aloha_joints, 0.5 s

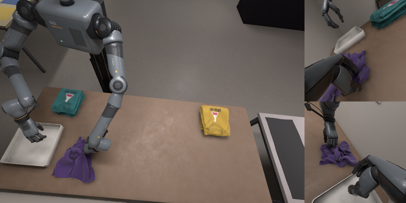R joints 39 40 -57 91 47 -49 16, 604 -83 175, -6 -2 -100, 77 63 -6, 35, tips 16 21 124, 26 72 125, 6 73 125, -15 73 121. L joints 45 34 -63 44 115 -48 -84, 590 202 37, 0 -4 -100, -28 96 -4, 31, tips 16 -23 123, 26 -71 125, 6 -71 125, -15 -71 121. Torso joints 855. Base. Camera 707 575 1085, -49 -6 -87, -25 97 7
[0.790, 0.587, -1.102, 0.776, 2.014, -0.829, -1.459, 0.32, 0.016, -0.023, 0.123, 0.026, -0.071, 0.125, 0.006, -0.071, 0.125, -0.015, -0.071, 0.121, 0.678, 0.696, -1.002, 1.580, 0.819, -0.854, 0.274, 0.36, 0.016, 0.021, 0.124, 0.026, 0.072, 0.125, 0.006, 0.073, 0.125, -0.015, 0.073, 0.121, 0.855, 0.000, 0.000, 0.000]

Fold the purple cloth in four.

[0.824, 0.428, -1.044, 0.478, 2.041, -0.892, -1.625, 0.32, 0.016, -0.023, 0.123, 0.026, -0.071, 0.125, 0.006, -0.071, 0.125, -0.015, -0.071, 0.121, 0.678, 0.692, -1.003, 1.573, 0.819, -0.851, 0.272, 0.36, 0.017, 0.022, 0.124, 0.026, 0.073, 0.125, 0.006, 0.073, 0.125, -0.015, 0.073, 0.121, 0.857, 0.000, 0.000, 0.000]
